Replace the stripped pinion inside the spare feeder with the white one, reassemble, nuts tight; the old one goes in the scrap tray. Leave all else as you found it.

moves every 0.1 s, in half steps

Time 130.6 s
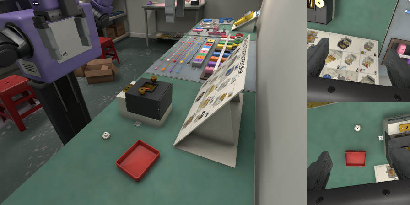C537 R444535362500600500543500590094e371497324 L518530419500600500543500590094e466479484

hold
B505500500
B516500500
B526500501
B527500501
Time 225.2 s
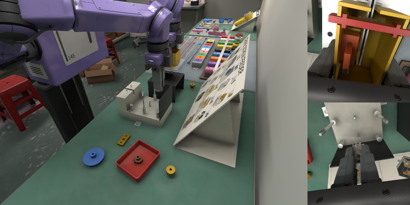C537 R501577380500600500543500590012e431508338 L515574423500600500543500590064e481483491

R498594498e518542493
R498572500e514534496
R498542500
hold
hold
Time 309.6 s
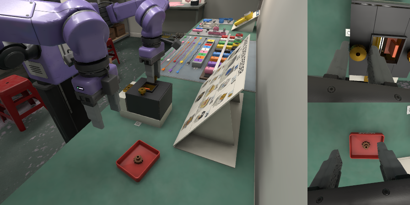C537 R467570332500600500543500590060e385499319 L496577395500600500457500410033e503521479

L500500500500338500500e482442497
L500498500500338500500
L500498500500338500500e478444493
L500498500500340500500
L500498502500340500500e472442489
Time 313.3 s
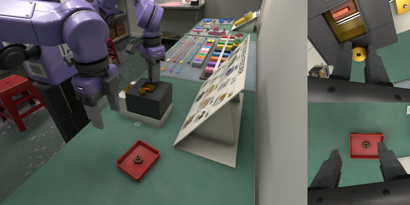C537 R467570332500600500543500590060e385499319 L496577395501600500458500591024e468481462

L500502500500660502500
L500502500500660502500
L500502500500660502500e569544538
L500502500502662502500
L500502500502662502500e565556532
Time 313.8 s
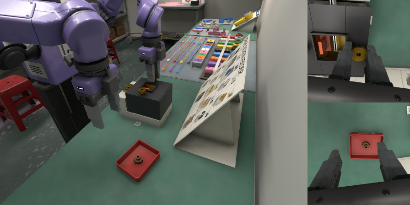C537 R467570333500600500543500590060e385499319 L496577395501600500555500584024e482488470

L500502500500660500500
L500502498500660500500e557560526
L500502498500660500500
L500502498500662500500e549564521
L500502498500662502500
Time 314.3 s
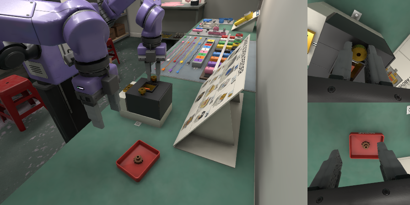C537 R467570333500600500543500590060e385499319 L497577395501600500597499476024e493499475

L498502498500660502500e538564515
L498502498500660502500
L498502498500660502500e530564509
L498502498500662502500
L498502498500662500500e524564503
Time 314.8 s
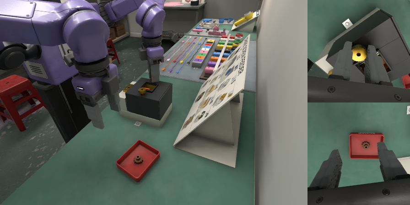C537 R467570333500600500543500590060e385499319 L497577395500600500521500402024e500511478

L498502498500662500500e522566501
L498502500502662500500
L498502500502662500500e516566498
L498502500502660500500
L498502500502660500500
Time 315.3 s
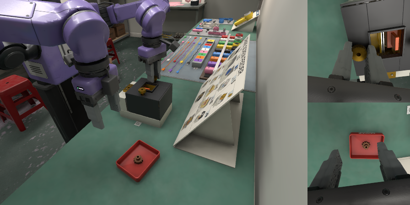C537 R467570332500600500543500590060e385499319 L497577395500600500421500438024e504524479

L498500500502662500500e506558492
L498502500502662500500
L498502500500662500500e504566492
L498502500500662500500
L498502500500636502500e500552492
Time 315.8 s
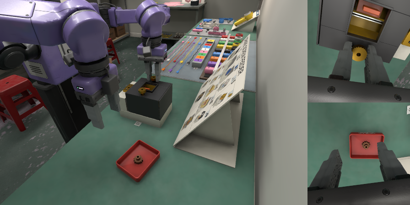C537 R467570332500600500543500590060e385499319 L497577395500600500410500543024e505536477

L498500500500588502500
hold
hold
hold
hold
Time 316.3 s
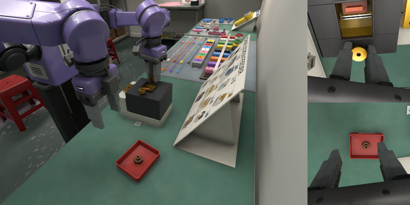C537 R467570332500600500543500590060e385500319 L497577395500600500425500566024e504540477

L500500500500502500536
hold
hold
hold
L500496500
L500478500
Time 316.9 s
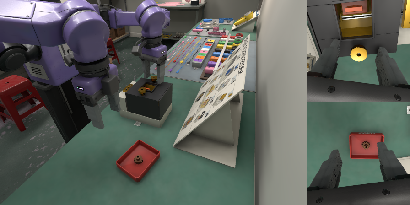C537 R467570332500600500543500590060e385500319 L497577395500600500425500567060e504540477

L500454504500494500500
L505434520500472500500
L511424542500444500500
L520422565500414500500e500420566
L526426581500394500500e494416582
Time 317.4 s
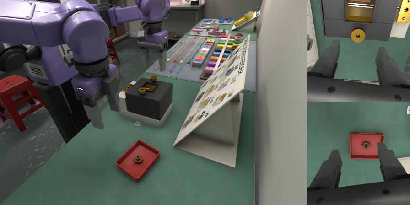C537 R466570332500600500543500590060e385500319 L498566400501600500411501547060e505528482

L524438577500398502500e490428578
L520452563500414502500e488442566
L513470540500446502500e491466540
L507484520502472500500e495482522
L502494508
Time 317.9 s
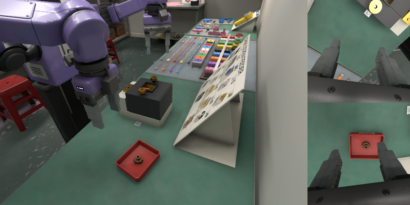C537 R467570333500600500543500590060e385500319 L502557411500600499400500495060e503518494

hold
hold
hold
hold
hold
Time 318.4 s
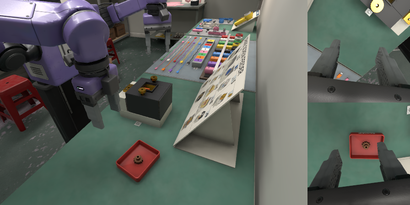C537 R467570332500600500543500590060e385500319 L502556412500600500400500494060e503518494

hold
hold
hold
hold
hold
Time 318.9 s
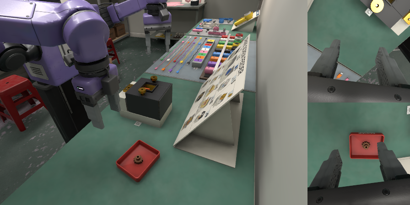C537 R467570332500600500543500590060e385500319 L502556412500600500400500494060e503518494

done
